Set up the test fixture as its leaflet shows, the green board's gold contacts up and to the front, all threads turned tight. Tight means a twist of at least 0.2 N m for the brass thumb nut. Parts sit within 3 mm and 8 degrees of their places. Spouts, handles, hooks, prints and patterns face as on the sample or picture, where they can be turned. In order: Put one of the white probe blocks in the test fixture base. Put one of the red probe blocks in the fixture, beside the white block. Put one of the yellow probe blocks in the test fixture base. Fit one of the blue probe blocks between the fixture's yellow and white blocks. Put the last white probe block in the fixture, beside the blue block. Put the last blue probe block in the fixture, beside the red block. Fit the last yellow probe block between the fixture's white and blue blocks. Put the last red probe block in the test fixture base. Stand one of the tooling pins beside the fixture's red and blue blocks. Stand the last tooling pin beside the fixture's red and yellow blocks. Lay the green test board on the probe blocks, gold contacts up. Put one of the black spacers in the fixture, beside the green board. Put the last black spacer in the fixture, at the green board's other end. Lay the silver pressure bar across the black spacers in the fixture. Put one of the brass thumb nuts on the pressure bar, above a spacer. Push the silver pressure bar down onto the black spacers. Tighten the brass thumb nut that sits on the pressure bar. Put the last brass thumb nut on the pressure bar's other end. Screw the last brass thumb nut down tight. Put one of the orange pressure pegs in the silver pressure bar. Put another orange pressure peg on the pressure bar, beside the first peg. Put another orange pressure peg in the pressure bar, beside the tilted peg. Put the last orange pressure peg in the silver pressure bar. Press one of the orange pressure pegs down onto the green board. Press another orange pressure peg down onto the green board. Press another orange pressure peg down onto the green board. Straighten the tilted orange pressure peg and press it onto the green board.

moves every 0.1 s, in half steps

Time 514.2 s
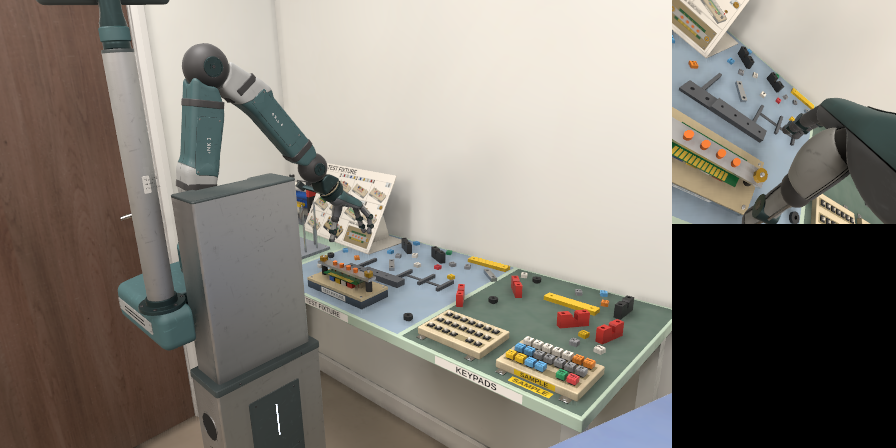C517 R504613588500600500583500556096t516488623i521601626m504606625e431497535

hold
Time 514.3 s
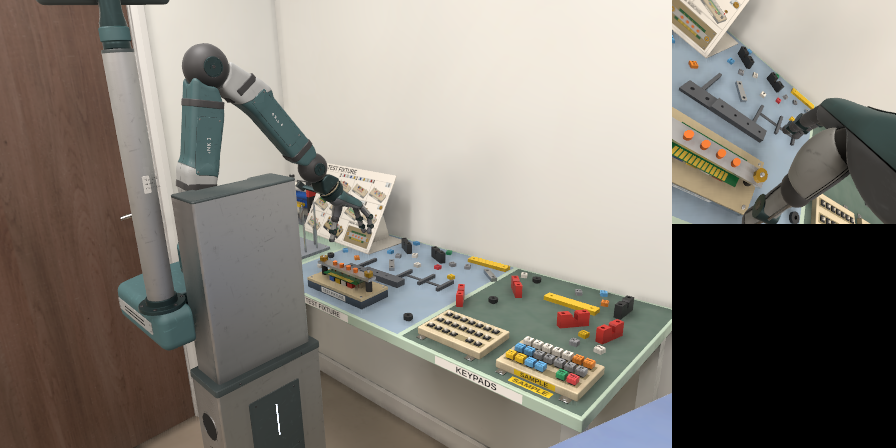C517 R504613588500600500583500556096t516488623i521601626m504606625e431497535

hold
hold
hold
hold
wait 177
done
